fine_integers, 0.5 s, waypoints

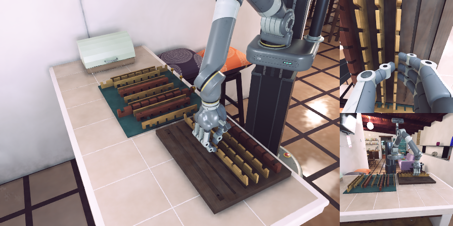R 631 -61 82, -7 3 -100, 84 -54 -8, 3, tips 0 -14 176, 30 12 178, 0 12 178, -30 12 178. Base. Camera 1379 244 794, -68 -45 -58, -51 86 -6
63059,-6148,8187,-27066,-14695,734,278,0,-1402,17588,3034,1168,17792,0,1206,17786,-3034,1238,17778,0,0,0

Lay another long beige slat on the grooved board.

63436,-6426,6916,-27134,-14519,631,0,0,-12,16975,3034,448,17494,0,579,17552,-3034,456,17483,-2,0,-4
